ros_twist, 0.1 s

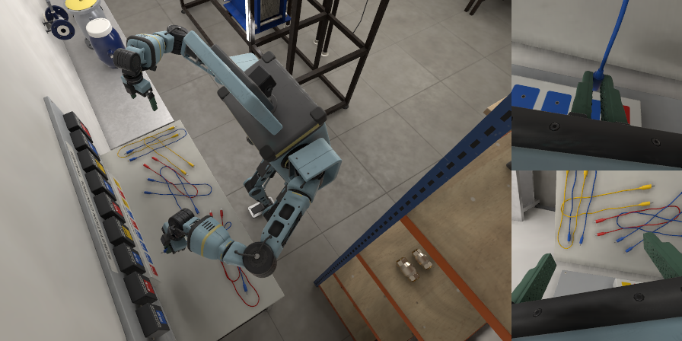R 418 -395 1143, 5 2 -100, -43 90 0, 110. L 600 145 927, 49 -1 -87, 0 100 -1, 11. Base. Camera 452 580 2128, -24 -41 -88, -86 51 -1

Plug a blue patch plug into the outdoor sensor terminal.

right_twist: {linear: {x: 0.000, y: 0.000, z: 0.000}, angular: {x: 0.00, y: 0.00, z: 0.00}}
right_gripper: {position: 0.110}
left_twist: {linear: {x: 0.037, y: -0.001, z: -0.004}, angular: {x: 0.00, y: 0.00, z: 0.00}}
left_gripper: {position: 0.000}
cmd_vel: {linear: {x: 0.000, y: 0.000}, angular: {z: 0.00}}
